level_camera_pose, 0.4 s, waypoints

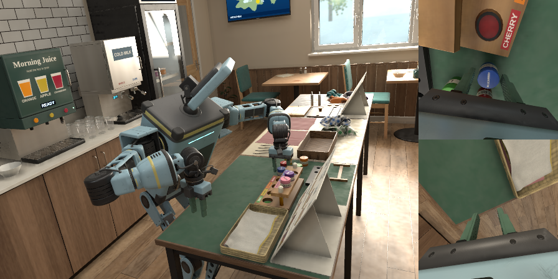R -113 636 1047, -1 100 0, 75 1 -66, 41. L 281 736 1519, -1 100 1, -88 -1 47, 57. Base. Camera 769, -4 33 94, 99 12 0
R472659512499600500575501434041 L570684630499600501412499547057 B500500500

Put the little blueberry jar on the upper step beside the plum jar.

L570684630499600501412499547045
